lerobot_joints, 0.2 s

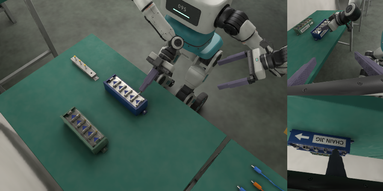R joints 118 -13 -118 96 -126 77 -58, 542 106 923, 88 1 -47, -1 100 0, 0. L joints -24 57 73 126 123 -99 148, 295 343 1009, 46 -65 -61, -84 -53 -6, 128. Torso joints 246. Base. Camera 943 495 1790, -37 -36 -86, -68 73 -1
{"right_j1.pos": 118.0, "right_j2.pos": -13.5, "right_j3.pos": -117.8, "right_j4.pos": 96.3, "right_j5.pos": -125.8, "right_j6.pos": 77.4, "right_j7.pos": -58.3, "right_grip.pos": 0, "left_j1.pos": -23.5, "left_j2.pos": 57.2, "left_j3.pos": 72.7, "left_j4.pos": 125.7, "left_j5.pos": 122.8, "left_j6.pos": -99.2, "left_j7.pos": 148.0, "left_grip.pos": 100, "t1.pos": 246.1, "forward.pos": 0.0, "left.pos": 0.0, "turn_left.pos": 0.0}

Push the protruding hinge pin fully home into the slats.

{"right_j1.pos": 116.5, "right_j2.pos": -13.1, "right_j3.pos": -120.2, "right_j4.pos": 91.8, "right_j5.pos": -128.0, "right_j6.pos": 75.0, "right_j7.pos": -59.7, "right_grip.pos": 0, "left_j1.pos": -23.6, "left_j2.pos": 57.6, "left_j3.pos": 72.1, "left_j4.pos": 125.4, "left_j5.pos": 122.6, "left_j6.pos": -98.8, "left_j7.pos": 147.9, "left_grip.pos": 100, "t1.pos": 245.9, "forward.pos": -0.2, "left.pos": 0.0, "turn_left.pos": 0.0}
